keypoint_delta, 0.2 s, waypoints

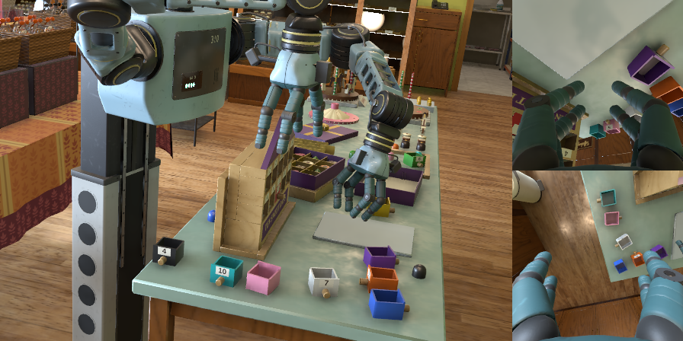R 78 267 994, 0 100 0, 49 0 87, 112, tips 19 -66 131, 19 66 131, -19 66 131, -19 -66 131. L 245 489 1264, -27 94 -19, 57 0 -82, 33, tips 19 25 131, 19 -24 131, -19 -25 131, -19 25 131. Base. Camera 582, 3 32 95, 100 -9 0

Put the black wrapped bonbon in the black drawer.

R500500500 L523505487546497483506498451t500501500i500498501m500498501r500502501 B500500500
